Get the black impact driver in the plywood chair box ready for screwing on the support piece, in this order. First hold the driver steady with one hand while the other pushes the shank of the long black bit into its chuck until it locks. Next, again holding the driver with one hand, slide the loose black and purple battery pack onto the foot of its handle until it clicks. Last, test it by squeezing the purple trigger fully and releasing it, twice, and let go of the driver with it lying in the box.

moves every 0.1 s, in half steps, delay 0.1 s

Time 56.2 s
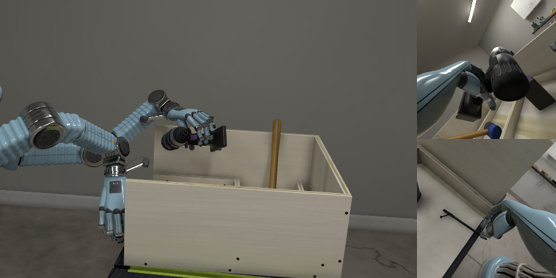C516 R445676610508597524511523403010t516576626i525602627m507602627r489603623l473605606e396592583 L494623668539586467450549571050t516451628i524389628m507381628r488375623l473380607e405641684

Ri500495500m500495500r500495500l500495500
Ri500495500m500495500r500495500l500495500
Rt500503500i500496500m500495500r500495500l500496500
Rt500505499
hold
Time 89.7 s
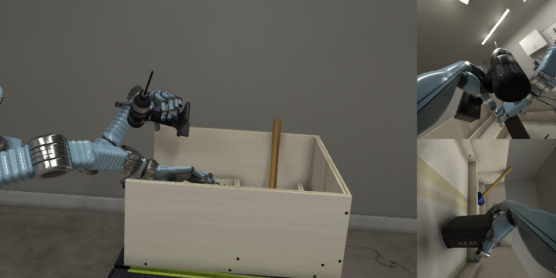C516 R496658625549573452577490564108t516523626i525655627m507655628r488656622l473652606e406605561 L465607671524571434457569559050t516451629i524389628m506381628r488376623l473379607e401650689

R499504497e503508499
hold
hold
Rt500505500i500495500m499495500r500495500l499498500
R496496498l499496500
Rt500505500i500495500r500495500
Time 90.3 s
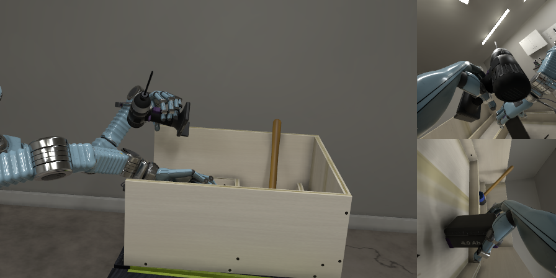C516 R497659625549573452576490564108t516525626i525652628m507652627r488654622l473650608e407606561 L465607671524571434457569558050t516451629i524389628m506381628r488376623l473380607e401650689

Rt500504501i500495500m500495500r500494500l499498498
Rt500504502i500495500m500495500r500494500l500497498
Rt500504500i500495500m500495500r500494500l500496500
Rt500506500i500495500m500495500r500494500l500495500
Rt500505499i500495500m500495500r500494500l500495500
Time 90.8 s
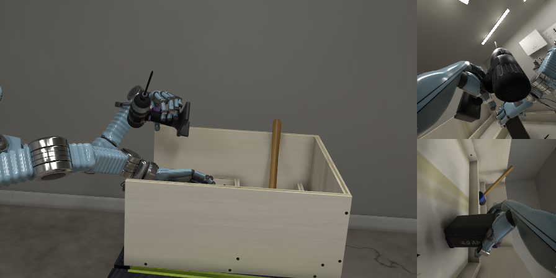C516 R496659625549573452576490564098t516531628i525645627m506646627r488646622l473645606e407606561 L465607671524571434457569559050t516451629i524389628m506381628r488376623l473379607e401650689

Ri500495500m500495500r500494500l500496500
Ri501500500m500495500r500499500l500496500
Rt500499499i500501500m500495500l500496500
Rt500504502i500495501m500498500r500498501l500499500
Rt499510503i499489501m500496500r500497501
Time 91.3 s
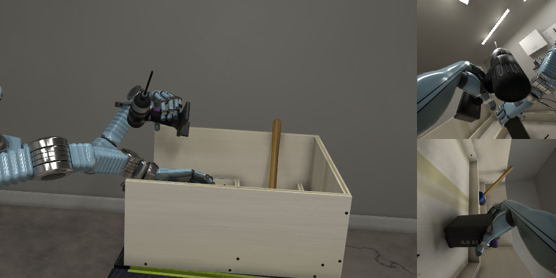C516 R496659625550573452576490564091t517534627i525642627m506640627r488641622l473637607e407606561 L465607671524571434457569559050t516451629i524389628m506381628r488376623l473379607e401650689

Rt500517503i499486502m500494501r500496501
Rm500493500r500496501
Rt500511500i500487501m500493500r501496500
Rm500493500r501496500
Ri500487501
